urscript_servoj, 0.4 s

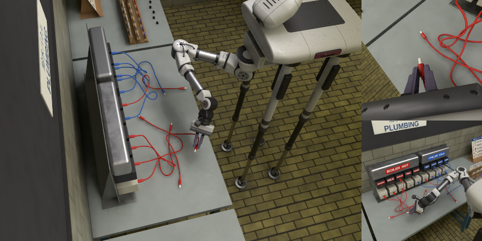R joints 35 96 -93 140 -125 60 61, 585 297 111, 39 54 -75, 82 -57 2, 13. Torso joints 663. Base. Camera 936 1148 1640, -17 -55 -82, -97 25 3
servoj([0.6154, 1.6716, -1.6246, 2.4423, -2.1789, 1.0433, 1.0576])
rq_move(226)
set_torso([0.663])
set_base([0.000, 0.000, 0.0000])

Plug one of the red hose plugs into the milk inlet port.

servoj([0.7185, 1.6705, -1.6034, 2.4495, -2.2225, 1.1813, 1.2405])
rq_move(254)
set_torso([0.662])
